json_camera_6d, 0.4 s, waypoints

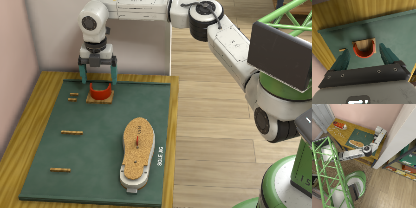R -184 -82 1442, 0 77 64, 100 4 -6, 88. Base. Camera 939, -1 -77 -64
{"arm": {"position": [-0.184, -0.082, 1.442], "rotation": [0.071, -0.640, 0.765, 0.997, 0.043, -0.057], "gripper": 0.088}, "base": [0.000, 0.000, 0.000]}

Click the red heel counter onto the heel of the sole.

{"arm": {"position": [-0.184, -0.066, 1.455], "rotation": [0.073, -0.640, 0.765, 0.997, 0.044, -0.058], "gripper": 0.088}, "base": [0.000, 0.000, 0.000]}
